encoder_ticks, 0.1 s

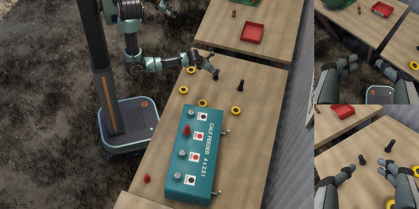R joints -7 5 95 21 -49 66, 521 -214 167, 62 22 -75, 32 -95 -1, 50, tips 0 -34 146, 12 33 147, -12 33 147. L joints -31 1 125 1 -54 91, 400 240 232, 65 0 -76, 0 -100 0, 41, tips 0 30 146, 12 -29 147, -12 -28 147. Torso joints 917. Base. Camera -80 -1459 1685, 12 57 -81, 97 -24 -3
1967,2103,3128,2289,1487,2793,50,0,-34,146,12,33,147,-12,33,147,1697,2061,3475,2056,1431,3080,41,0,30,146,12,-29,147,-12,-28,147,917,0,0,2048

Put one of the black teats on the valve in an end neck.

2029,2084,2989,2365,1551,2646,50,0,-34,146,12,33,147,-12,33,147,1697,2062,3475,2056,1432,3081,41,0,30,146,12,-29,147,-12,-29,147,917,0,0,2048
